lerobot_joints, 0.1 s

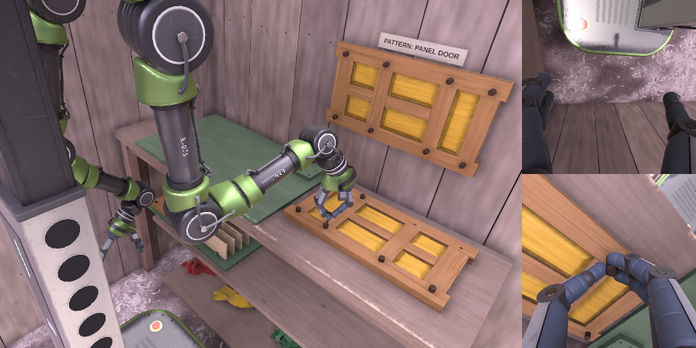R joints 14 -2 114 -18 -77 -152, 475 -353 939, -1 2 -100, -72 69 2, 3, tips 0 -11 144, 12 7 146, -12 12 146. L joints 0 -20 68 0 -98 0, 109 220 619, -17 0 -98, -98 0 17, 126, tips 0 75 145, 12 -74 147, -12 -74 147. Torso joints 706. Base. Camera -258 -734 1574, 63 56 -54, 68 -73 5
{"right_j1.pos": 14.2, "right_j2.pos": -2.1, "right_j3.pos": 114.0, "right_j4.pos": -18.2, "right_j5.pos": -77.2, "right_j6.pos": -151.6, "right_grip.pos": 2, "right_thumb_x.pos": 0.0, "right_thumb_y.pos": -10.7, "right_thumb_z.pos": 144.0, "right_index_x.pos": 11.5, "right_index_y.pos": 7.1, "right_index_z.pos": 145.5, "right_middle_x.pos": -11.5, "right_middle_y.pos": 11.5, "right_middle_z.pos": 146.0, "left_j1.pos": -0.3, "left_j2.pos": -20.0, "left_j3.pos": 68.1, "left_j4.pos": 0.1, "left_j5.pos": -98.2, "left_j6.pos": 0.2, "left_grip.pos": 100, "left_thumb_x.pos": 0.0, "left_thumb_y.pos": 75.2, "left_thumb_z.pos": 145.4, "left_index_x.pos": 11.5, "left_index_y.pos": -74.1, "left_index_z.pos": 146.5, "left_middle_x.pos": -11.5, "left_middle_y.pos": -74.1, "left_middle_z.pos": 146.5, "t1.pos": 705.8, "forward.pos": 0.0, "left.pos": 0.0, "turn_left.pos": 0.0}

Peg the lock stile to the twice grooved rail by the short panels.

{"right_j1.pos": 19.9, "right_j2.pos": 6.0, "right_j3.pos": 104.0, "right_j4.pos": -15.4, "right_j5.pos": -71.1, "right_j6.pos": -154.7, "right_grip.pos": 0, "right_thumb_x.pos": 0.0, "right_thumb_y.pos": 0.2, "right_thumb_z.pos": 139.5, "right_index_x.pos": 11.5, "right_index_y.pos": -0.2, "right_index_z.pos": 142.5, "right_middle_x.pos": -11.5, "right_middle_y.pos": -2.9, "right_middle_z.pos": 139.6, "left_j1.pos": -0.3, "left_j2.pos": -19.9, "left_j3.pos": 68.1, "left_j4.pos": 0.2, "left_j5.pos": -98.2, "left_j6.pos": 0.3, "left_grip.pos": 100, "left_thumb_x.pos": 0.0, "left_thumb_y.pos": 75.2, "left_thumb_z.pos": 145.4, "left_index_x.pos": 11.5, "left_index_y.pos": -74.1, "left_index_z.pos": 146.5, "left_middle_x.pos": -11.5, "left_middle_y.pos": -74.1, "left_middle_z.pos": 146.5, "t1.pos": 705.8, "forward.pos": 0.0, "left.pos": 0.0, "turn_left.pos": 0.0}
